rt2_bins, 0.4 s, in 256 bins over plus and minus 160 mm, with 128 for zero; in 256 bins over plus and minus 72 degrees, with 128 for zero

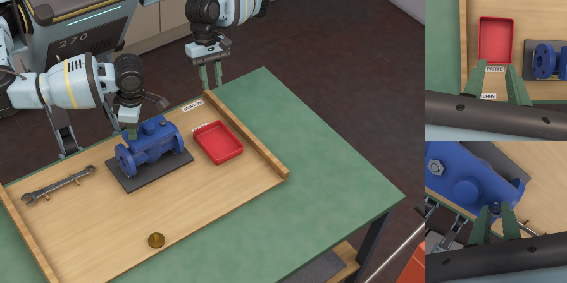R 532 -85 172, 1 0 -100, 78 -63 1, 16. L 519 174 209, 39 -6 -92, -17 -99 -1, 30. Base. Camera 1468 -558 1341, -52 41 -75, 57 82 5

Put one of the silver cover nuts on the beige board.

0 131 114 138 128 128 122 254 128 128 128 128 128 128 186 128 128 128
